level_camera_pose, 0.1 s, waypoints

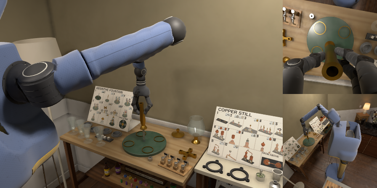R -32 645 1405, -1 100 -4, -88 1 47, 17, tips 0 -21 176, 15 21 178, -15 16 177. Base. Camera 891, -2 35 94, 100 6 0
R492661601499600496412501547017t500500500i500500500m500500500 B500500500

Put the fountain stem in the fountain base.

R491670601500600499412500547003t500516494i500487496m500491496
